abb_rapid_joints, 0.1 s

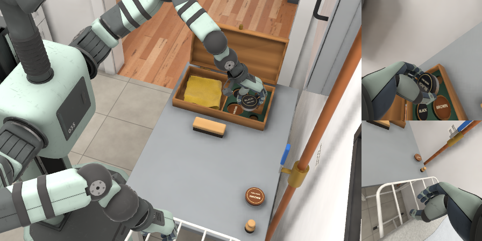R joints 149 49 46 113 57 -22 -54, 459 -233 174, -18 -10 -98, 86 47 -21, 30, tips 13 18 105, 17 61 106, 3 61 105, -11 61 102. L joints 133 40 38 99 53 8 -17, 571 315 94, -1 0 -100, -93 -36 1, 50, tips 13 -7 105, 18 -70 105, 3 -70 105, -10 -65 102. Torso joints 590. Base. Camera 632 -554 1049, -20 59 -78, 94 34 1
T_ROB_R: MoveAbsJ [149.2,48.9,46.2,113.2,56.9,-21.6,-54.3], vmax, fine, tool0;
T_ROB_R: g_MoveTo 30.4;
T_ROB_R: Set_thumb [12.8,17.7,104.5];
T_ROB_R: Set_index [17.5,60.7,105.6];
T_ROB_R: Set_middle [3.4,60.6,105.4];
T_ROB_R: Set_ring [-10.6,61.0,102.2];
T_ROB_L: MoveAbsJ [133.0,40.3,38.0,99.2,53.5,7.6,-16.7], vmax, fine, tool0;
T_ROB_L: g_MoveTo 50.1;
T_ROB_L: Set_thumb [13.1,-7.1,104.5];
T_ROB_L: Set_index [17.9,-69.7,105.2];
T_ROB_L: Set_middle [3.0,-69.9,105.2];
T_ROB_L: Set_ring [-10.4,-64.5,102.1];
Set_torso [589.8];
Set_base [0.0,0.0,0.0];

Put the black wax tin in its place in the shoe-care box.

T_ROB_R: MoveAbsJ [149.2,48.8,46.2,113.1,57.0,-21.7,-54.3], vmax, fine, tool0;
T_ROB_R: g_MoveTo 30.8;
T_ROB_R: Set_thumb [12.8,17.4,104.9];
T_ROB_R: Set_index [17.7,61.5,105.1];
T_ROB_R: Set_middle [3.4,60.6,105.3];
T_ROB_R: Set_ring [-10.5,61.0,102.5];
T_ROB_L: MoveAbsJ [136.9,47.5,34.8,101.3,56.3,9.4,-17.4], vmax, fine, tool0;
T_ROB_L: g_MoveTo 35.6;
T_ROB_L: Set_thumb [13.7,-24.2,102.6];
T_ROB_L: Set_index [17.6,-59.1,104.3];
T_ROB_L: Set_middle [3.2,-63.6,104.3];
T_ROB_L: Set_ring [-10.3,-63.3,102.0];
Set_base [0.0,0.1,0.0];
